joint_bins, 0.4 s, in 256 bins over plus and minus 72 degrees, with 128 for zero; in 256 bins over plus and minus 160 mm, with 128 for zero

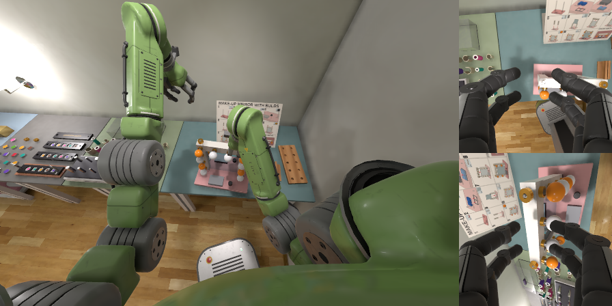R joints -12 -37 87 85 115 142 -23, 475 -153 1155, 43 -7 -90, -80 42 -42, 38, tips 18 -27 147, 18 27 147, -18 27 147, -18 -27 147. L joints -17 41 74 13 131 137 -149, 651 11 1300, 31 -15 -94, -43 -90 0, 40, tips 19 28 146, 18 -27 146, -18 -28 146, -18 28 146. Torso joints 821. Base. Camera 102 -20 1657, 55 -16 -82, -27 -96 0

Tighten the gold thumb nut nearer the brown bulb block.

144 165 135 62 122 150 113 78 128 128 128 128 128 128 128 128 128 128 128 128 128 127 129 128 128 128 128 81 128 128 128 128 128 128 128 128 128 128 128 128 128 128 128 128
